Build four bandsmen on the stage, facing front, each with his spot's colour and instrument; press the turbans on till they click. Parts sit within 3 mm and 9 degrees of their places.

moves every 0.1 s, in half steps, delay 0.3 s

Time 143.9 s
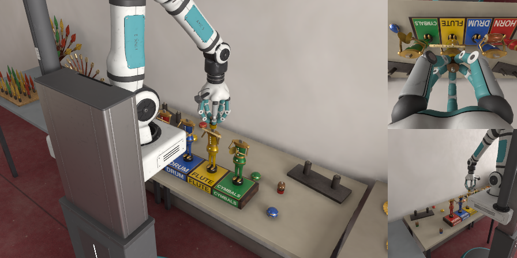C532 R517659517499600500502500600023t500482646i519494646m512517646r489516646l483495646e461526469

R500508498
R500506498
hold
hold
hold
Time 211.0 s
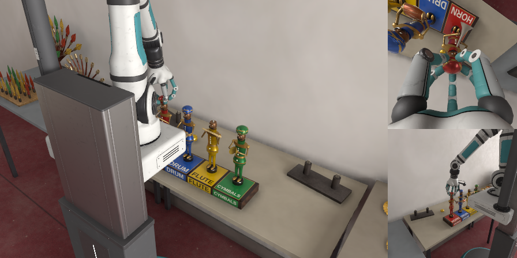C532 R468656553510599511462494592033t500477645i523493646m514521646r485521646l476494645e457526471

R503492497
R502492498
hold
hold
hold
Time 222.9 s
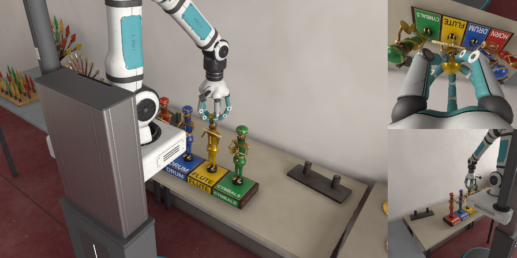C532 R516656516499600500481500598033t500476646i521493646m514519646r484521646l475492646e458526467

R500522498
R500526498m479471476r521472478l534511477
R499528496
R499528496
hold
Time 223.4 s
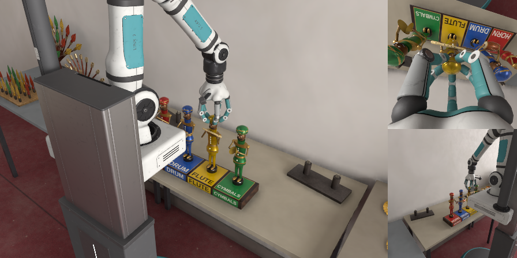C532 R516658517500600501481499598033t500476645i521494646m514519646r484521646l475492646e460526468

R498520498
R498510498
R498502498
R500496498
R500490498
R500486498
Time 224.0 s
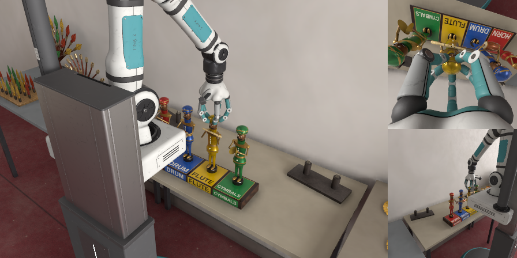C532 R516658517500600501481499598033t500476645i521494646m514519646r484521646l475493646e460526468

R500490498
R500496498
R500498498
hold
R500500498
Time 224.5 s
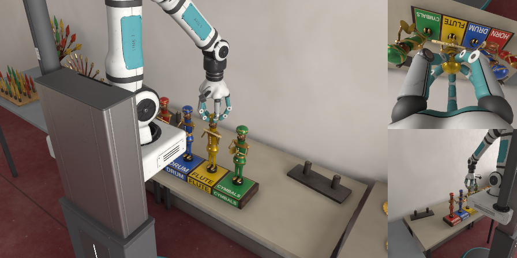C532 R516656516499600500481500598033t500476646i521493646m514519646r484521646l475493646e458526467

R500506498
R500510498
R500510498
R500506498
hold
R500502498
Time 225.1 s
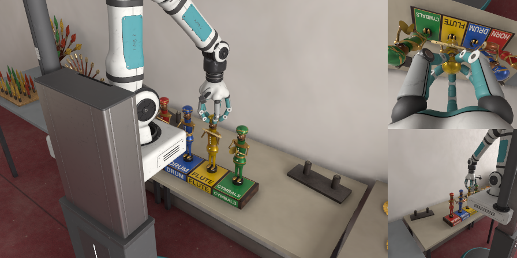C532 R516657516499600500481500598033t500476646i521493646m514519646r484521646l475493646e459526467

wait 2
Rt500513494i481506490m488484490r511484491l519506491
Rt500501500i499500500m500499500r500499500l501500500
Rt500499500i501500500m500501500r500501500l499500500
hold
Rt500500499i500500499m500500499r500500499
Rt500499499i500500499l500500499
Rt500495500i504498500m503503500r498503500l496498500
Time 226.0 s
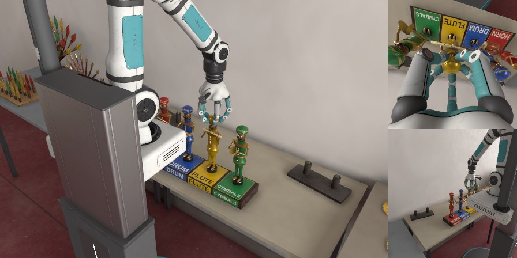C532 R516657516499600500481499598038t500474646i523493647m515521647r483523646l472492647e459526468

Rt500490500i512496500m506509500r495507500l492496500
Rt500488501i515495500m508511500r493510500l489495500
Ri511496500r495507500l492497500
Rm503504500l496499500
hold
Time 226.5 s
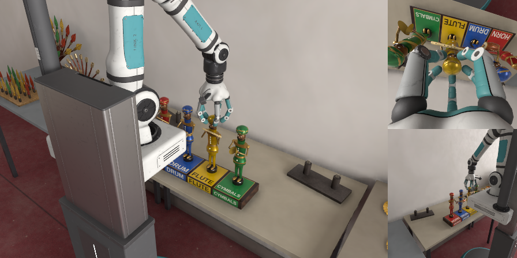C532 R516658516499600500481500598051t500467646i530490646m519526646r480527646l467490646e460526468

R500490498t500499500
R500476498r501500500
R500450498
R500420498
R500406498
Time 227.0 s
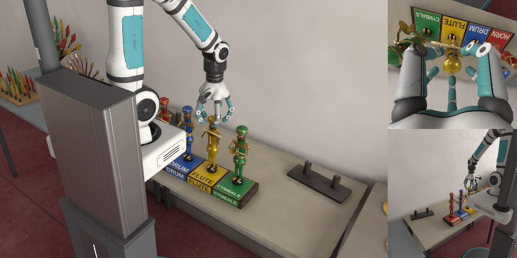C532 R516656516499600500481500598064t500460646i538487646m523532646r476533646l462488646e459526468

R500408498498500500500
R500424498
R500450500500500500500
R502478500
R502502500
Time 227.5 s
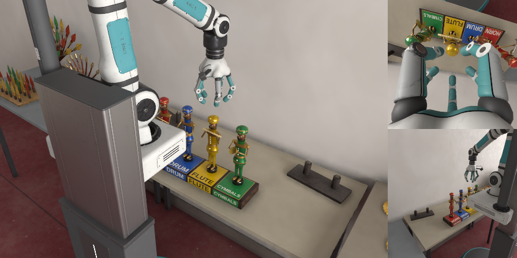C532 R516634516500600500481500598064t500460646i538487646m523532646r477533646l462488646e448526458

R502510498
hold
hold
hold
hold
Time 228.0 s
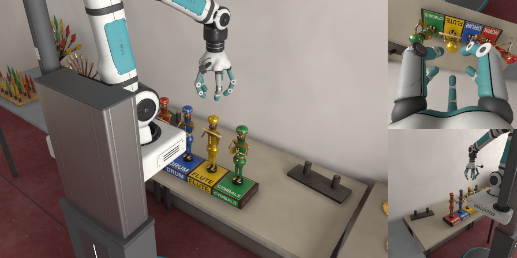C532 R516631516500600500481500598064t500460646i538487646m523532646r477533646l462488646e445527456

hold
hold
hold
hold
hold
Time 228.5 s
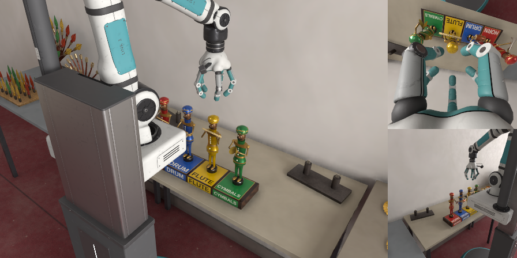C532 R516631516500600500481500598064t500460646i538487646m523532646r477533646l462488646e445527456

hold
hold
hold
hold
hold
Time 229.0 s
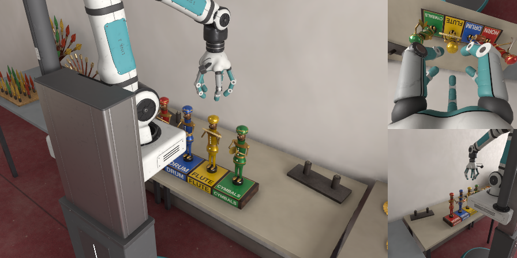C532 R516631516500600500481500598064t500460646i538487646m523532646r477533646l462488646e445527456

done
